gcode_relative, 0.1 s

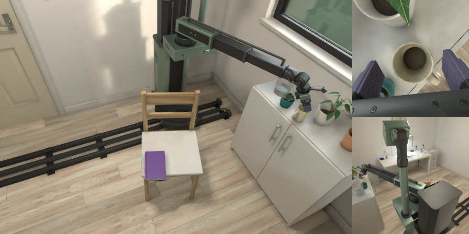R 873 428 936, 34 41 -85, 77 -64 0, 94. Base. Camera 1480 -756 1870, -61 31 -73, 40 92 6

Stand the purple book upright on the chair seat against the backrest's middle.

G91 G1 X-4.9 Y-9.1 Z2.7 A3.1 B1.2 C-1.5 S74.6
